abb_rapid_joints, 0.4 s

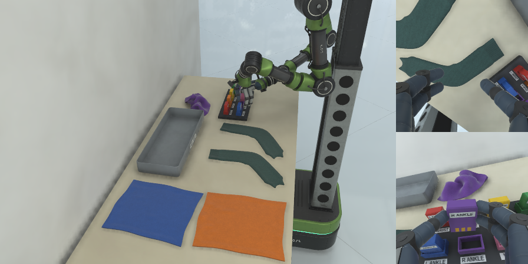R joints -47 -32 106 51 5 60, 390 -32 123, 92 3 -38, -1 -99 -11, 37, tips 0 -27 145, 12 28 147, -12 27 147. L joints 19 -19 137 -142 99 -57, 345 243 207, 0 0 -100, 64 -77 0, 53, tips 0 36 145, 12 -35 146, -12 -34 146. Torso joints 728. Base. Camera 151 1810 1080, 22 -80 -55, -97 -23 -4
T_ROB_R: MoveAbsJ [-47.2,-32.0,105.8,50.6,5.3,60.2], vmax, fine, tool0;
T_ROB_R: g_MoveTo 36.9;
T_ROB_R: Set_thumb [0.0,-26.7,145.1];
T_ROB_R: Set_index [11.5,27.8,146.7];
T_ROB_R: Set_middle [-11.5,26.8,146.8];
T_ROB_L: MoveAbsJ [19.4,-19.2,137.2,-142.2,99.2,-56.9], vmax, fine, tool0;
T_ROB_L: g_MoveTo 53.3;
T_ROB_L: Set_thumb [0.0,35.8,145.3];
T_ROB_L: Set_index [11.5,-34.6,146.4];
T_ROB_L: Set_middle [-11.5,-34.5,146.4];
Set_torso [727.8];
Set_base [0.0,0.0,0.0];

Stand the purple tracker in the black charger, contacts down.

T_ROB_R: MoveAbsJ [-56.4,-30.9,100.0,71.7,15.8,33.2], vmax, fine, tool0;
T_ROB_R: g_MoveTo 21.8;
T_ROB_R: Set_thumb [0.0,-14.5,142.0];
T_ROB_R: Set_index [11.5,17.5,144.5];
T_ROB_R: Set_middle [-11.5,16.7,144.8];
T_ROB_L: g_MoveTo 54.0;
T_ROB_L: Set_thumb [0.0,36.0,145.3];
T_ROB_L: Set_index [11.5,-35.8,146.5];
T_ROB_L: Set_middle [-11.5,-34.8,146.5];
Set_base [0.1,-0.1,0.0];
